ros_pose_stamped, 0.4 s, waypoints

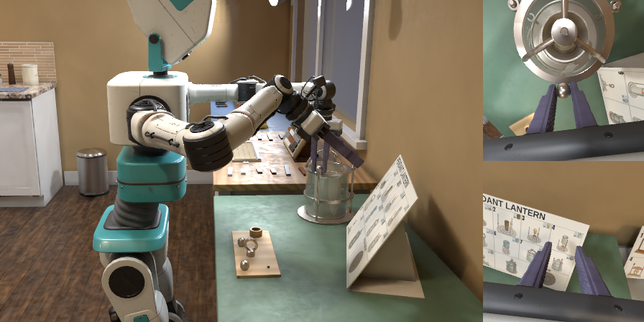R 562 -292 342, 76 -5 -64, -7 -100 0, 42. L 573 123 194, 0 0 -100, 91 -41 0, 24. Base. Camera 182 -1510 682, 8 96 -27, 100 -8 1
right_pose: {position: {x: 0.5623, y: -0.2917, z: 0.3420}, orientation: {x: 0.905, y: -0.033, z: 0.423, w: 0.015}}
right_gripper: {position: 0.0419}
left_pose: {position: {x: 0.5727, y: 0.1225, z: 0.1944}, orientation: {x: -0.840, y: -0.542, z: 0.002, w: 0.001}}
left_gripper: {position: 0.0242}
base: {forward: 0.0000, left: 0.0000, turn_left: 0.000}

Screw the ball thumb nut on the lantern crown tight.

right_pose: {position: {x: 0.5623, y: -0.2913, z: 0.3422}, orientation: {x: 0.906, y: -0.033, z: 0.423, w: 0.015}}
left_pose: {position: {x: 0.5734, y: 0.1222, z: 0.1947}, orientation: {x: -0.970, y: -0.242, z: 0.001, w: 0.001}}
left_gripper: {position: 0.0000}
